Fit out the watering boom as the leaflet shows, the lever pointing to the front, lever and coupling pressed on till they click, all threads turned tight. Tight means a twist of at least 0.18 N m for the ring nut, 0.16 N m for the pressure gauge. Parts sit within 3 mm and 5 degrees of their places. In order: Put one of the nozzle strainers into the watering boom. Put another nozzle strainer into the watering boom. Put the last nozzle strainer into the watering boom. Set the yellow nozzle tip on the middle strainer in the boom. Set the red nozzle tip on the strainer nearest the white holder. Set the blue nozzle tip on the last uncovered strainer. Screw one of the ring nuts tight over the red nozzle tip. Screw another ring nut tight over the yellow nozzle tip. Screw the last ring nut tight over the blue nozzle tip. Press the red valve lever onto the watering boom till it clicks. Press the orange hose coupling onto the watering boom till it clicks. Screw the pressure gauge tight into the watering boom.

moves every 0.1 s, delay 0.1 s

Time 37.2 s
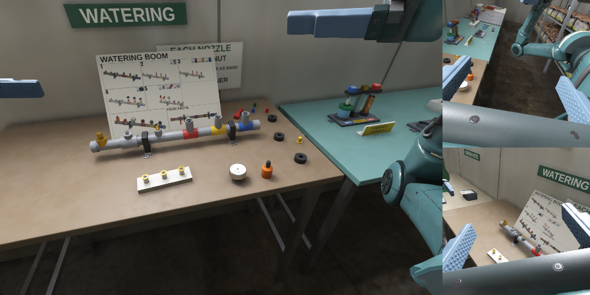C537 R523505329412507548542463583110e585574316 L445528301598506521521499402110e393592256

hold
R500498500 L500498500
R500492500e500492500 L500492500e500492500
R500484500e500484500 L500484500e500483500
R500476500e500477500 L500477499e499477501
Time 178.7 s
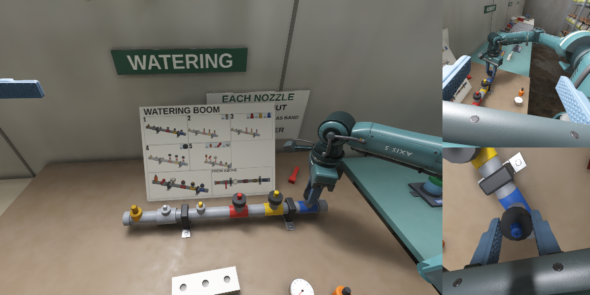C537 R561617348499600500545501589037e615557296 L445529301598506521521499402110e393592256

R500500500501557499500
R500500500500558499500
R499500500500558499500
R499500500501558499500
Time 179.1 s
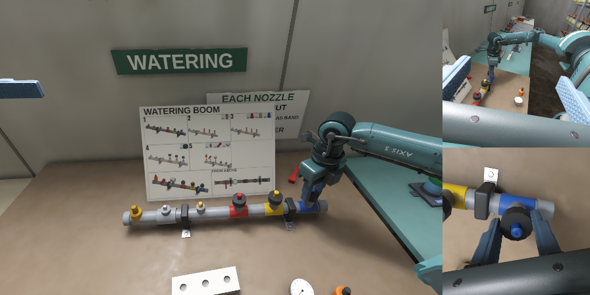C537 R561617348499600500593501536037e615557296 L445529301598506521521499402110e393592256

R499500500501557499500e500497501
R499500500500557499500
R499500500500558500500
R499500500500558500500
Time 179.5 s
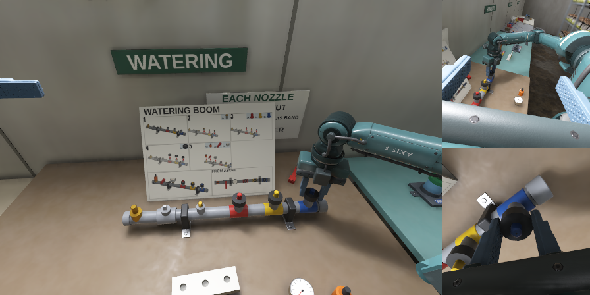C537 R561617348500600500585501447037e615557296 L445528301598506521521499402110e393592256

R499500500500558499500
R499500500500558499500
R499500500500558500500
R499500500500558500500
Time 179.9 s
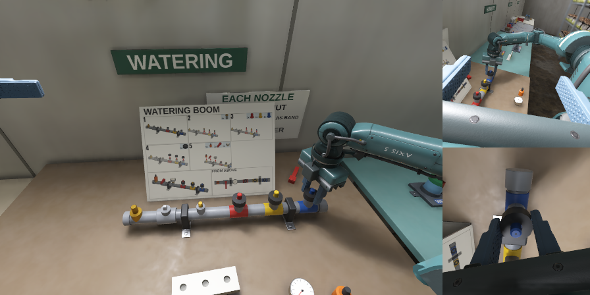C537 R561617348500600500527500404037e615558296 L445528301598506521521499402110e393592256

R499500500500554500500
R499500500500535500500
hold
hold
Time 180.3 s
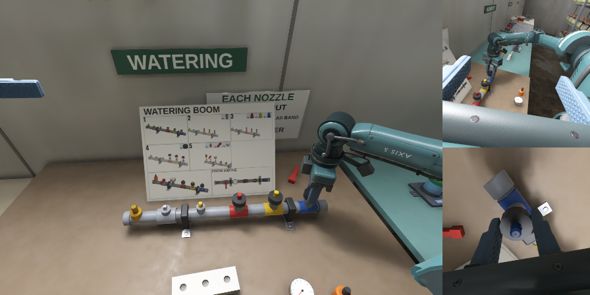C537 R561617348500600500466500406037e615559296 L445528301598506521521499402110e393592256

hold
R499500500500500500510
hold
hold
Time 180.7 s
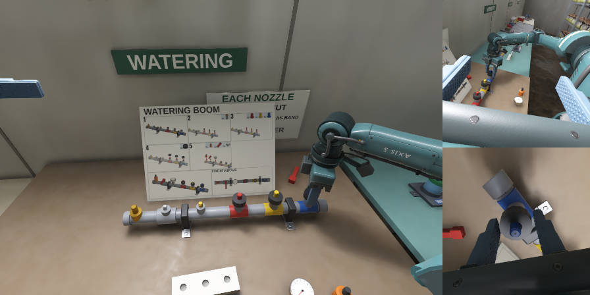C537 R561617348500600500466500406047e615559296 L445528301598506521521499402110e393592256

hold
R500500500500487500500
R500500500500465500500
R500500500500449500500
